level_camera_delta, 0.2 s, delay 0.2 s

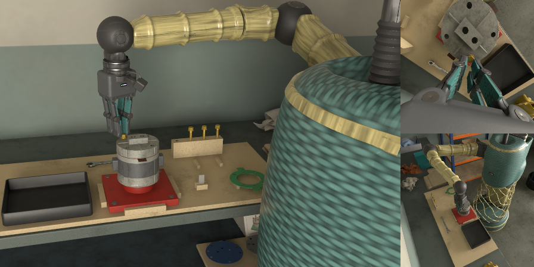R -190 462 1134, 0 100 1, -73 0 -68, 12. Base. Camera 642, 1 38 92, 100 -3 0

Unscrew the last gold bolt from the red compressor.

R493499483500401500495 B500500500
